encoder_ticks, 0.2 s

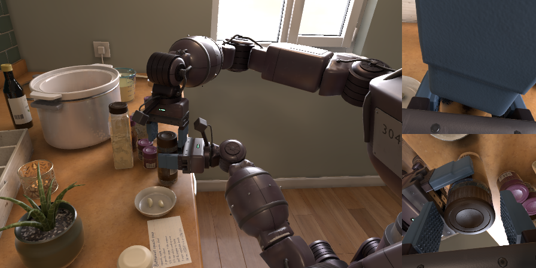R joints 97 60 -67 94 -86 94 169, 685 -180 136, 0 0 -100, 92 -39 0, 69. L joints 62 -1 -46 87 137 66 65, 692 -179 86, 99 -15 -4, -15 -99 0, 52. Torso joints 176. Camera 673 437 484, -10 -87 -48, -99 10 4
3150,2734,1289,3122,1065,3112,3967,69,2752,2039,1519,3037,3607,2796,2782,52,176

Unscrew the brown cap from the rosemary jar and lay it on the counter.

3149,2733,1289,3122,1065,3112,3966,41,2752,2039,1519,3037,3607,2796,2782,43,176
